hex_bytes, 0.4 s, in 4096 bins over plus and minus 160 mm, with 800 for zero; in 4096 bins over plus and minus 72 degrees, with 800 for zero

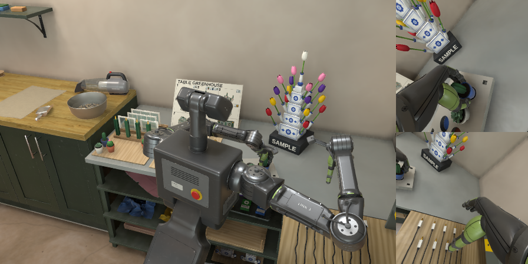R 513 811 997, 0 100 0, 54 0 84, 96, tips 15 -12 123, 21 106 124, 4 106 125, -13 107 122, -28 104 102. L 318 992 1284, 0 100 0, -67 0 -75, 38, tips 15 -19 124, 24 -72 126, 6 -71 126, -10 -43 56, -22 -42 51. Base. Camera 1065, -1 53 85, 100 1 0

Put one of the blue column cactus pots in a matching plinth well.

8008008008008008000008008008008008008008008008008008008008008008008017FB8C27FC7FE7F4C2D800800800800800800800800800800800800800800800800800800
